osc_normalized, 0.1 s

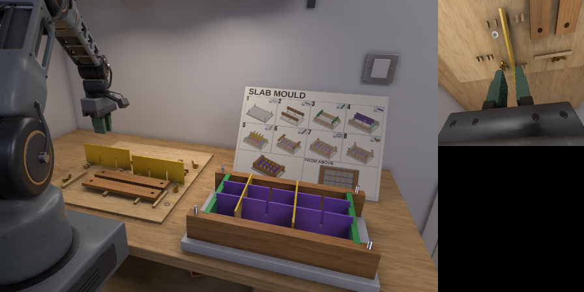R 530 205 146, 0 0 -100, -100 -1 0, 16. Base. Camera -201 -400 463, 88 27 -39, 30 -96 1

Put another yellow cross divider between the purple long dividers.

[0.001, 0.004, -0.006, 0.000, 0.000, 0.000, 0.66, 0.000, 0.000, 0.000]
